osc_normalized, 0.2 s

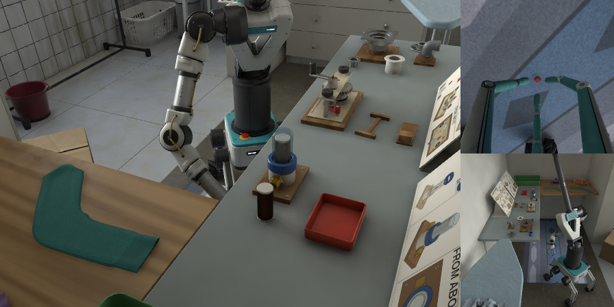R 479 -96 71, -1 0 -100, -33 -94 0, 40, tips 0 -26 199, 23 13 199, -23 13 199. Base. Camera 1640 -279 1377, -82 8 -56, 14 99 -5

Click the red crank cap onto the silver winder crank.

[-0.007, -0.002, -0.048, 0.001, -0.005, -0.480, 0.55, 0.000, 0.000, 0.000, 0.000, 0.000, 0.000, 0.000, 0.000, 0.000, 0.000, 0.000, 0.000]
